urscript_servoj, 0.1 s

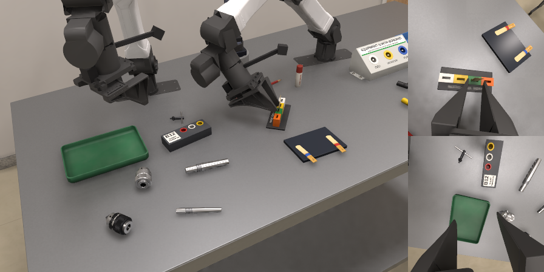R joints -17 11 86 86 88 40, 334 -346 154, -4 5 -100, 84 55 0, 75. L joints 65 48 68 80 123 -57, 333 0 46, 40 44 -81, 79 -61 5, 27. Camera 1050 -351 566, -77 17 -61, 26 96 -6
servoj([-0.2916, 0.1971, 1.4925, 1.5059, 1.5313, 0.6961]) # right
rq_move(0) # right
servoj([1.1410, 0.8414, 1.1782, 1.4011, 2.1423, -0.9912]) # left
rq_move(164) # left

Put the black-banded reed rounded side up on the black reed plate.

rq_move(175) # left
